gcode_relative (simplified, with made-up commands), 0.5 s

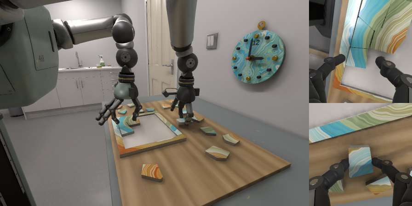R 582 -34 49, 0 1 -100, 18 98 1, 38, tips 0 -29 145, 23 98 133, 0 27 147, -23 98 133. L 343 18 73, -10 -2 -99, 97 21 -11, 54, tips 0 37 145, 23 -101 131, 0 -35 147, -23 -101 131. Base. Camera 268 -501 305, 34 89 -31, 93 -36 -2

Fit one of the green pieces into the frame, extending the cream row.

T1 G91 G1 X-94.9 Y-6.6 Z23.7 A4.0 B-0.3 C5.0 S23.6
T1 M100 (index) 0.0 -4.6 3.4
T1 M100 (ring) 0.0 -4.6 3.4
T2 G91 G1 X32.9 Y122.1 Z4.6 A2.3 B-1.3 C37.6 S54.9
T2 M100 (ring) 0.0 -2.4 -2.0
